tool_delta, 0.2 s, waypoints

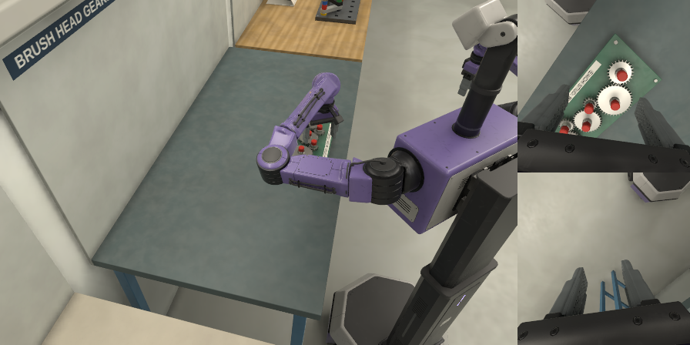R 798 882 1319, 0 100 0, -82 0 -57, 50. L 203 911 1083, 0 100 0, -96 0 -26, 94. Base. Camera 1063, -1 71 70, 100 1 0

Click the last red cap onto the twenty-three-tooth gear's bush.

R500499500500500499500 L492478466500500500500 B500500500
